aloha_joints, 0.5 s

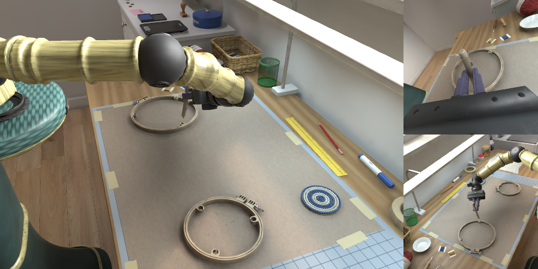R joints 32 82 50 76 6 69 -107, 555 125 871, -39 83 -40, 92 32 -22, 11. Torso joints 693. Camera 270 -787 1394, 28 77 -58, 94 -34 0
[0.551, 1.434, 0.874, 1.320, 0.103, 1.205, -1.869, 0.10, 0.693]

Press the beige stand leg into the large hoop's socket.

[0.553, 1.461, 0.870, 1.309, 0.098, 1.207, -1.884, 0.00, 0.693]
